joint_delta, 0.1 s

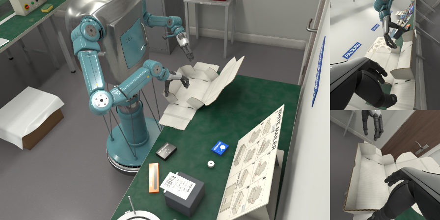R joints 42 44 -63 125 39 -61 17, 384 -84 886, 5 1 -100, 58 81 4, 95, tips 16 -8 124, 21 102 125, 4 102 125. L joints -23 27 2 136 52 -47 -46, 350 187 893, 44 -15 -89, -54 74 -39, 46, tips 15 -18 125, 21 -86 125, 4 -73 125. Torso joints 337. Base. Camera 907 -1127 1880, -36 62 -69, 91 41 -10

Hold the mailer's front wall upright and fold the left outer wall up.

R480457509516446416615501t500497499i500502499m500503500 L413518480467587698346494t500498500i500512500m500499500 B500500500
